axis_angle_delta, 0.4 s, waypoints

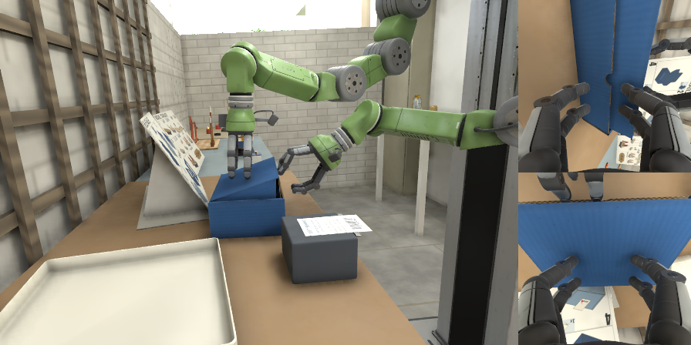R 581 -4 929, 7 0 -100, 8 100 1, 76, tips 19 -46 147, 18 46 147, -18 46 147, -18 -46 147. L 456 -19 890, 82 -7 -57, 57 -5 82, 44, tips 18 31 147, 18 -30 147, -18 -30 147, -18 30 146. Base. Camera 591 796 1112, -7 -97 -24, -100 8 -5

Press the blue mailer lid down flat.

right position: -0.2 0.0 -0.7; rotation: -0.67 -0.73 0.11 0.2; gripper: 7.6; thumb: 0.0 0.0 -0.1; index: 0.0 0.0 -0.1; middle: 0.0 0.1 0.0; ring: 0.0 -0.1 0.0
left position: -2.0 0.4 0.6; rotation: -0.64 0.48 -0.60 0.2; gripper: 4.4; thumb: 0.0 0.0 0.0; index: 0.0 0.0 -0.1; middle: 0.0 0.0 -0.1; ring: 0.0 0.0 0.0
base: 0.0 0.0 0.0
